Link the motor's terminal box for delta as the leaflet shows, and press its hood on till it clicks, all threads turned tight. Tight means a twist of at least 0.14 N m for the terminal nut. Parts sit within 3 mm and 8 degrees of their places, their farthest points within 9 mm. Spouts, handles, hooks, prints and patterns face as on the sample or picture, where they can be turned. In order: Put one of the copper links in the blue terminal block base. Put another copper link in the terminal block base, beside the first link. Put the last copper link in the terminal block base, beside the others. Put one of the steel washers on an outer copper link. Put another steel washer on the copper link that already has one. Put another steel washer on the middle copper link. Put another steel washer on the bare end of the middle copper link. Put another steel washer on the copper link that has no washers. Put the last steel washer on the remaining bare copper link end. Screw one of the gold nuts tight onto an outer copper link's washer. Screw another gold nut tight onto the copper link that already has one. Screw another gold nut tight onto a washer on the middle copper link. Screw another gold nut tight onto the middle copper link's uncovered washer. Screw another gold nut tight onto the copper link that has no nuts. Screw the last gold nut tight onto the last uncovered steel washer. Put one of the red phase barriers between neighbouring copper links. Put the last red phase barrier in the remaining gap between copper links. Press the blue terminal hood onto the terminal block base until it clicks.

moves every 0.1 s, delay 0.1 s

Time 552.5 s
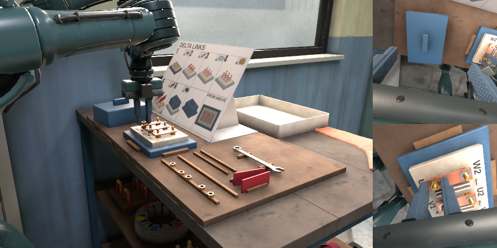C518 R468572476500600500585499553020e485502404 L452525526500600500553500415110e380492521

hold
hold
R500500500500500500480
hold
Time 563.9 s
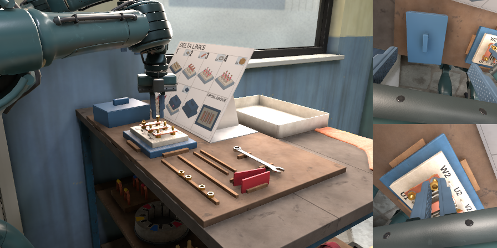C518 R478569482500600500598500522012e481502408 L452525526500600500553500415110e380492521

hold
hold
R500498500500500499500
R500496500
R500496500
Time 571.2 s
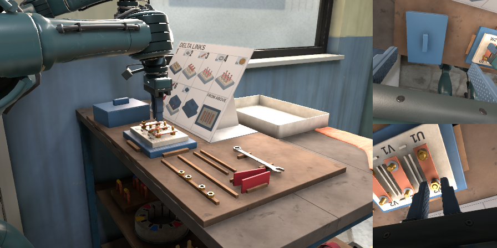C518 R478570482501600501441500581019e482507407 L452525526500600500553500415110e380492521

R500500500499467500500
R499500500500482500500
R500500500
hold
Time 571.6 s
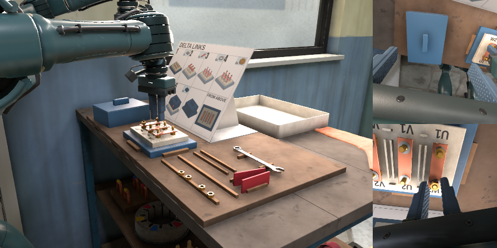C518 R478571482501600501419500559019e482507407 L452525526500600500553500415110e380492521

R500500500500500500489
hold
R500500500
hold
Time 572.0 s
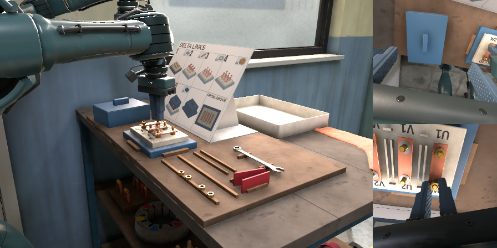C518 R478571482501600501419500559012e482507407 L452525526500600500553500415110e380492521

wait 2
R500500500500511500500
R500500500500524500500e498495501 Le500499500
R500500500500539500500
R500500500500549500500
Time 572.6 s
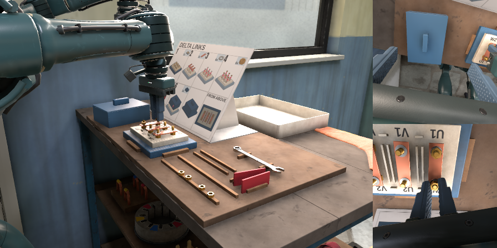C518 R478571482501600501430500571012e482506407 L452525526500600500553500415110e380492521

R500500500500554500500
R500500500500556500500
R500500500501555500500
R500500500501555500500
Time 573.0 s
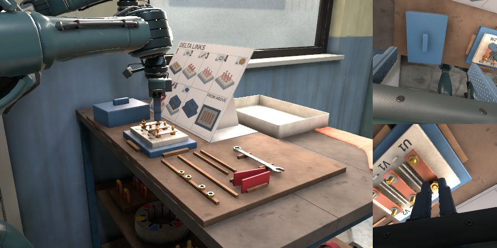C518 R478571482501600500497500600012e481505408 L452525526500600500553500415110e380492521

R500500500501555500500
R500500500501556500500
R500500500501555500500
R500500500501555500500
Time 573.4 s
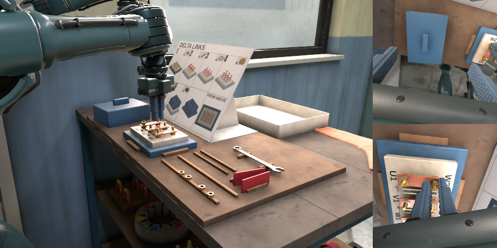C518 R478571482501600500570500571012e481504408 L452525526500600500553500415110e380492521

R500500500501555500500
R500500500501555500500
R500500500500555500500
R500500500500556500500
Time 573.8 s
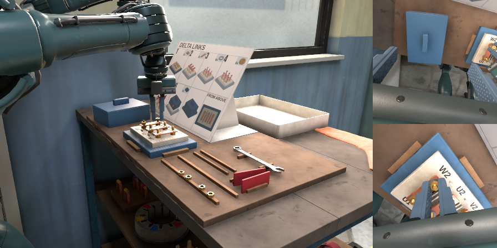C518 R478571482501600500599499489012e481503408 L452525526500600500553500415110e380492521

R500500500501555500500
R500500500501556500500e499493500
R500500500501556500500
R500500500501555500500
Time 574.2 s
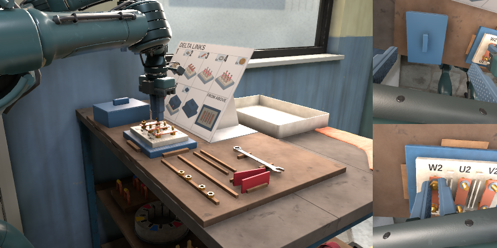C518 R478571482501600500561499421012e480501409 L452525526500600500553500415110e380492521

R500500500501555500500
R500500500501555500500
R500499500501556500500
R500499500501555500500
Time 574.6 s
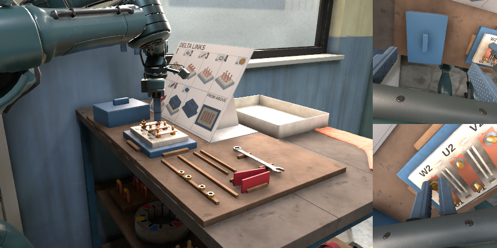C518 R478571482500600500485500401012e480500409 L452525526500600500553500415110e380492521

R500499500501555500500
R500499500501553500500
R500499500501543500500
R500499500501533500510
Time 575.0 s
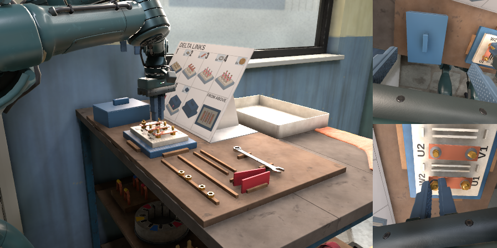C518 R478571482500600500420500439012e479498409 L452525526500600500553500415110e380492521

R501499501500518500507
R501499500500506500500
R500501500
R500501500500498500500
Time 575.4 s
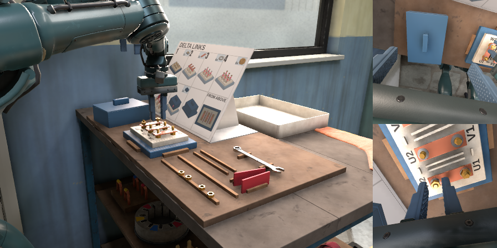C518 R478571482500600500409500459022e479497409 L452525526500600500553500415110e380492521

R500500500500489500500
R500500500500477500500
R500500500500462500500
R500500500499450499500
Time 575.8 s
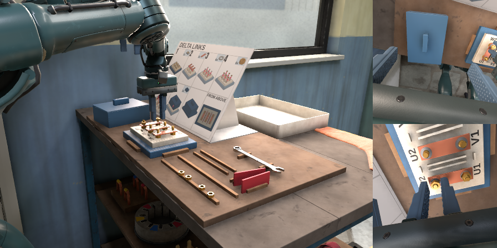C518 R478571482500600501417500445019e479498409 L452525526500600500553500415110e380492521

R500500500499445499500
R500500500500445500500
R500500500500445500500
R500500500499445500500
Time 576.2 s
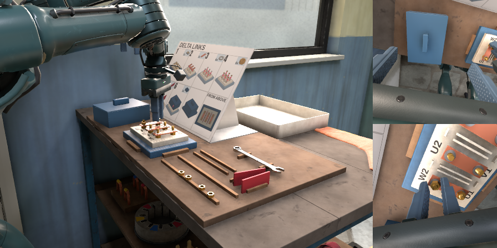C518 R478571482500600500487501401019e480500408 L452525526500600500553500415110e380492521

R499500500499444500500
R500500500500444500500
R500501500500445500500
R500501500499445500500
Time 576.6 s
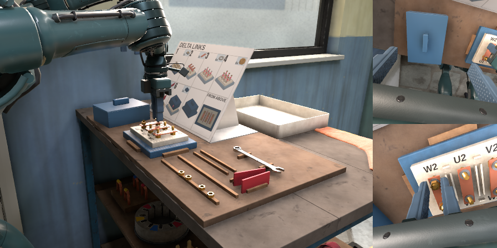C518 R478571482500600500562500422019e481502408 L452525526500600500553500415110e380492521

R500500500499445500500
R500499501500445500500
R500500500500444500500
R500501500500444500500
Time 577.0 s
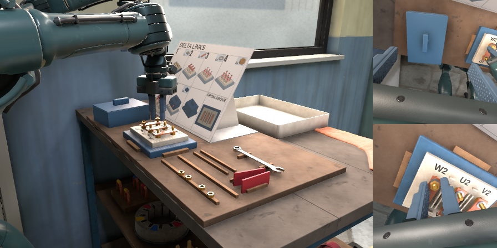C518 R478571482500600500600500490019e481504408 L452525526500600500553500415110e380492521

R500500500500444500500
R501500500500445500500
R501500500499445499500
R500500500499444500500
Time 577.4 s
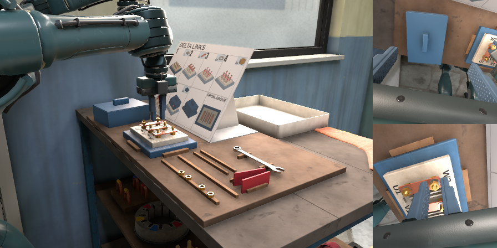C518 R478571482501600500576499565019e481505408 L452525526500600500553500415110e380492521

R499500501499444500500
R500500500500445500500
R500500500500444500500
R500500500500444500500
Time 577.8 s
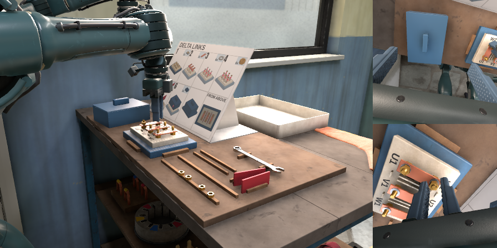C518 R478571482501600501505499600019e482506408 L452525526500600500553500415110e380492521

R500500500499445500500
R500500500499446500500
R500500500500456500500
R500500500500467500500
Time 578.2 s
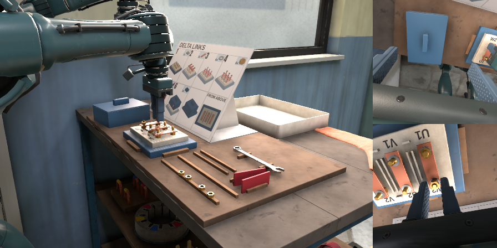C518 R478571482500600500433500575019e482507407 L452525526500600500553500415110e380492521

R500500500500482500500
hold
hold
R500500500500500500489
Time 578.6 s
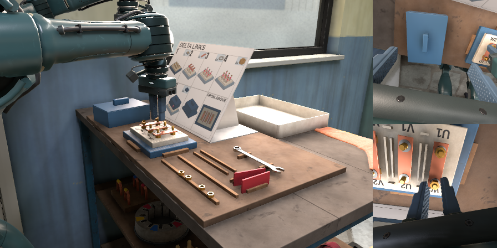C518 R478571482500600501418500558019e482507407 L452525526500600500553500415110e380492521

hold
hold
hold
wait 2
R500500500500512500500
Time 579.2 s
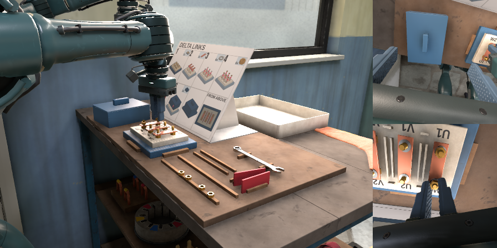C518 R478571482500600501418500558012e482507407 L452525526500600500553500415110e380492521

R500500500500525500500e498495502 Le500501500
R500500500500539500500
R500500500500548500500
R500500501500554500500
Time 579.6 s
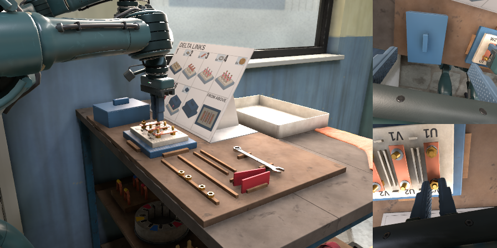C518 R478571482500600500449500586012e482506408 L452525526500600500553500415110e380492521

R500500501500556500500
R500500501501555500500
R500500501501555500500
R500500501501556500500
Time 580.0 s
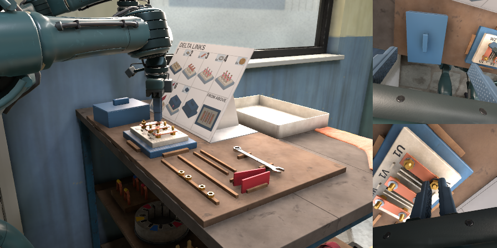C518 R478571482501600500526500597012e481505408 L452525526500600500553500415110e380492521

R500500502501556500500
R500500502501556500500
R500500502501555500500
R500500502501555499500
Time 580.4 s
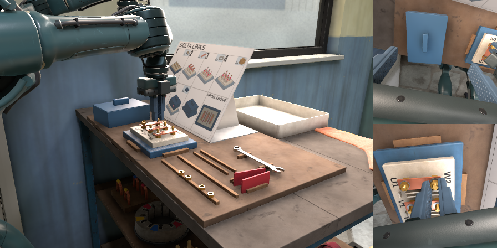C518 R478571482500600499588501548012e481504408 L452525526500600500553500415110e380492521

R501500502501557499500
R501500502501557499500
R501500502501556499500
R501500502501556499500
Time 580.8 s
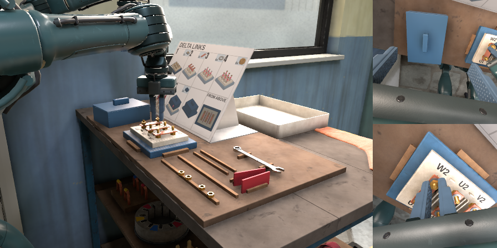C518 R478571482500600499595500470012e481503408 L452525526500600500553500415110e380492521

R501500502501556499500
R502500502501555499500e498494501
R502500502501555499500
R502500502501556499500
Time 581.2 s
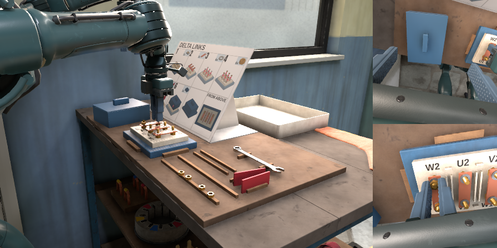C518 R477571482500600499544500410012e480501409 L451525526500600500553500415110e380492521

R502500502502557499500
R502500502502556499500
R502500501501556499500
R502500501501556500500
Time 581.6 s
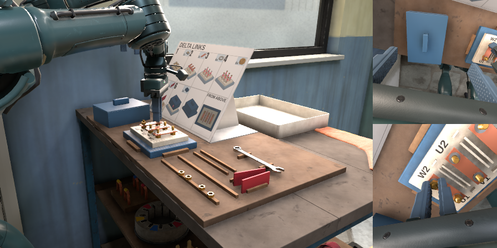C518 R477571482500600500465500406012e479500409 L452525526500600500553500415110e380492521

R502500501501554500500
R502500501501544499500
R502500501501532499510
R502500501500517499507
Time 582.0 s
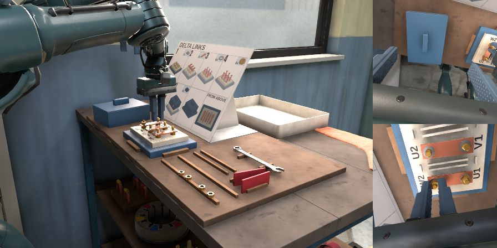C518 R477571482500600500413500451012e479498409 L452525526500600500553500415110e380492521

R501500500500506500500
R500500500500501500500
R500500500500498500500
R500500500500489500500
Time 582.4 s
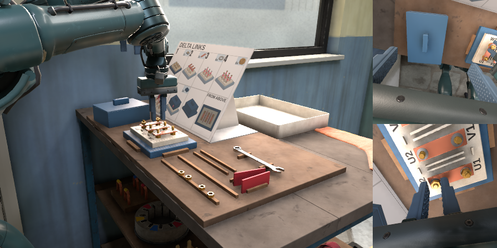C518 R478571483500600501408500460019e479498409 L452525526500600500553500415110e380492521

R500500500500477500500
R500500499500462499500
R500500500500451499500
R500500500499446500500
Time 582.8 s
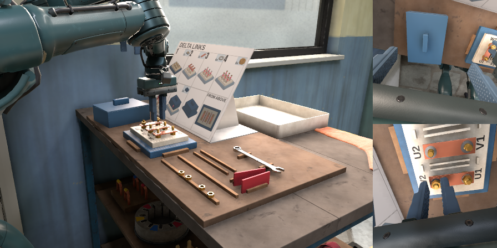C518 R478571482501600501432501427019e480499409 L452525526500600500553500415110e380492521

R500500500499444500500
R500500500500444500500
R500500500500444500500
R500500500499445500500
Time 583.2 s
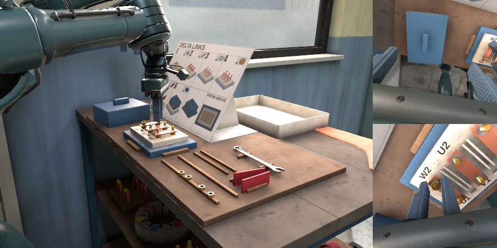C518 R478571482500600501505501400019e481501408 L452525526500600500553500415110e380492521

R500501500499444499500
R499501500500444500500e500500501
R500500500500445500500
R500499500500445500500
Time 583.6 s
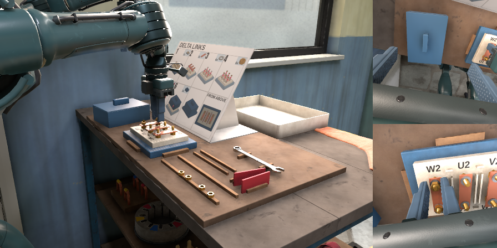C518 R478571482500600500576500435019e480502408 L452525526500600500553500415110e380492521

R500500500500445500500
R500500500500445500500
R500500500499445499500
R500500500499444499500
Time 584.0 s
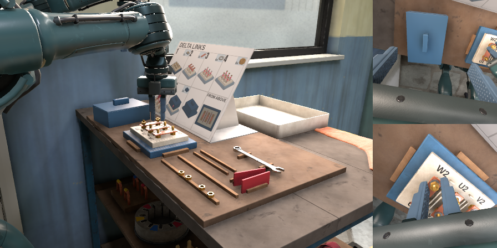C518 R478571482500600501600500499019e481503408 L452525526500600500553500415110e380492521

R500501500500445500500
R500500500500445500500
R500500500499444500500
R500500500499445500500
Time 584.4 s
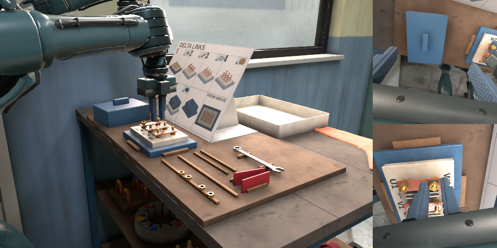C518 R478571482501600500562499579019e481505408 L452525526500600500553500415110e380492521

R500500500499445500500
R501500500500444500500
R500500500500444500500
R500500500500444500500
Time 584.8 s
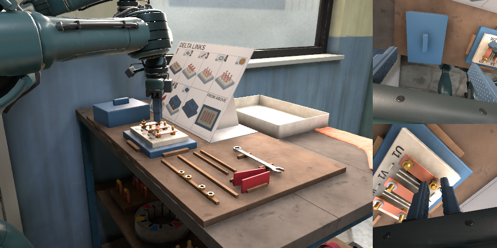C518 R478571482501600500497500600019e481506408 L452525526500600500553500415110e380492521

R500500500499446500500
R500500500499455500500
R499500500500467500500
R500500500500483500500
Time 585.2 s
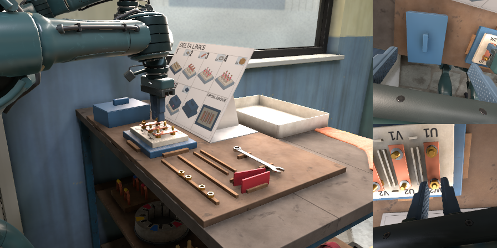C518 R478571482500600500425500567019e482507408 L452525526500600500553500415110e380492521

R500500500500494500500
hold
R500500500500500500489
hold
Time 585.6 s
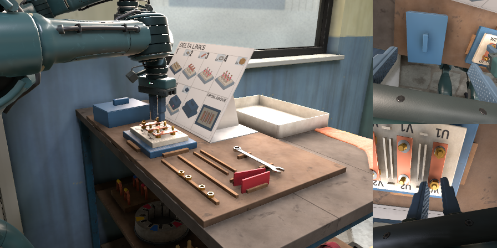C518 R478571482500600500419500559019e482507408 L452525526500600500553500415110e380492521

hold
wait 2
R500500500500501500496
hold
hold
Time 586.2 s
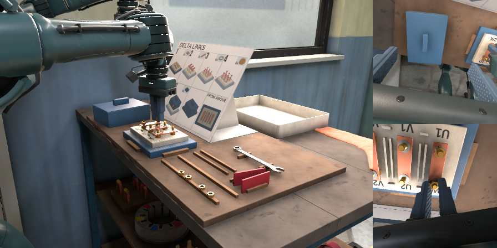C518 R478571482500600500420500559012e482507408 L452525526500600500553500415110e380492521

hold
hold
R500500500500511500500
R500500500500524500500
R500500500500538500500
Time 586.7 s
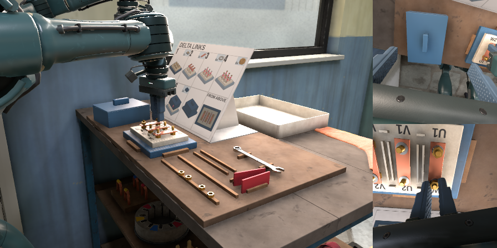C518 R478571482500600500426500568012e482507408 L452525526500600500553500415110e380492521

R500500500501548500500
R500500500501554500500
R500500501501555500500
R500500501501555500500
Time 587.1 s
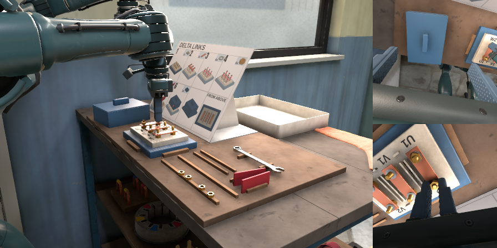C518 R478571482500600500497500600012e482506408 L452525526500600500553500415110e380492521

R500500501501555500500e499495501
R500500501501556500500
R500500502501556500500
R500500502501556500500
